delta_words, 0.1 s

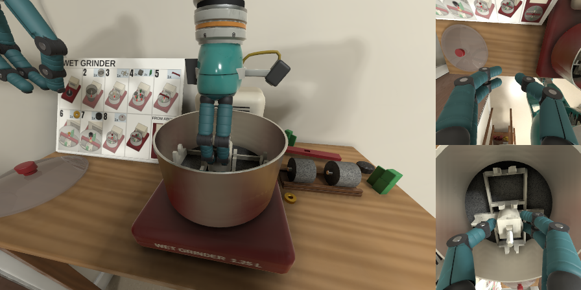R 5 136 212, 1 100 -2, -20 -1 -98, 39, tips 0 -28 145, 12 27 146, -12 28 147. L -257 32 230, 0 100 1, 99 0 -17, 22, tips 0 20 146, 12 -19 147, -12 -19 146. Base. Head -2 32. Camera 275, 0 53 85, 100 0 0

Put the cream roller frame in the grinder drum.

R right 1 up 31 away 1 tipaway 0 open 13t500493500i500508500m500506500 L up 1 close 1t500501500i500500500m500500500 B500500500
